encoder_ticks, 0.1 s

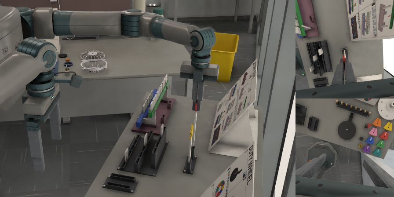R joints 106 79 -82 138 -69 103 -118, 362 -382 332, 0 0 -100, 0 -100 0, 128. L joints 90 13 -85 59 87 -94 -53, 757 84 231, 0 0 -100, 99 -16 0, 4. Torso joints 732. Base. Camera 682 -1197 921, -7 88 -46, 100 9 2
3256,2944,1120,3622,1258,3225,709,128,3071,2195,1083,2718,3038,977,1441,4,732,0,0,2048

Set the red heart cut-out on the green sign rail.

3257,2942,1121,3621,1260,3226,710,128,3115,2228,1105,2744,3063,923,1437,0,731,0,0,2048
